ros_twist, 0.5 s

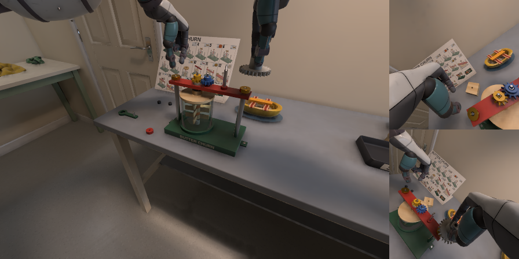R 698 88 285, 0 0 -100, 95 32 0, 12, tips 22 35 153, 23 79 155, 9 56 78. L 747 353 234, 1 2 -100, -100 3 -1, 17, tips 21 -32 153, 23 -84 155, 9 -53 91. Base. Camera 262 39 372, 71 36 -61, 45 -89 0

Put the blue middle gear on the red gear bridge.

right_twist: {linear: {x: 0.002, y: 0.133, z: 0.037}, angular: {x: 0.00, y: 0.00, z: -0.04}}
right_gripper: {position: 0.000}
right_thumb: {thumb_x: 0.000, thumb_y: 0.000, thumb_z: 0.000}
right_index: {index_x: 0.000, index_y: 0.000, index_z: 0.000}
right_middle: {middle_x: 0.000, middle_y: 0.000, middle_z: 0.000}
left_twist: {linear: {x: 0.088, y: 0.250, z: -0.069}, angular: {x: -0.02, y: 0.02, z: 0.05}}
left_gripper: {position: 0.017}
left_thumb: {thumb_x: 0.000, thumb_y: 0.000, thumb_z: 0.000}
left_index: {index_x: 0.000, index_y: 0.000, index_z: 0.000}
left_middle: {middle_x: 0.000, middle_y: -0.001, middle_z: 0.002}
cmd_vel: {linear: {x: 0.000, y: 0.000}, angular: {z: 0.000}}
